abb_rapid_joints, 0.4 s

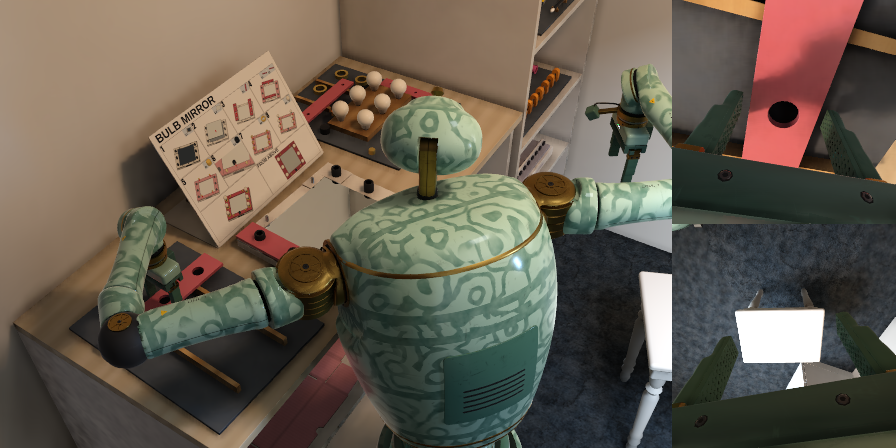R joints 109 116 -77 114 -131 130 -116, 295 -564 911, 0 1 -100, 93 -36 -1, 90. L joints 119 94 -105 115 122 -106 -4, 414 476 820, 1 -1 -100, 86 52 0, 72. Torso joints 170. Base. Camera -761 482 2029, 69 -24 -68, -37 -93 -5
T_ROB_R: MoveAbsJ [108.5,115.5,-76.8,114.4,-130.8,130.1,-116.3], vmax, fine, tool0;
T_ROB_R: g_MoveTo 90.0;
T_ROB_L: MoveAbsJ [119.1,94.0,-104.7,115.1,121.8,-105.7,-4.1], vmax, fine, tool0;
T_ROB_L: g_MoveTo 72.0;
Set_torso [169.6];
Set_base [0.0,0.0,0.0];

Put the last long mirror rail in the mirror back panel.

T_ROB_L: MoveAbsJ [119.1,93.8,-104.7,114.9,121.8,-105.7,-4.1], vmax, fine, tool0;
T_ROB_L: g_MoveTo 32.0;
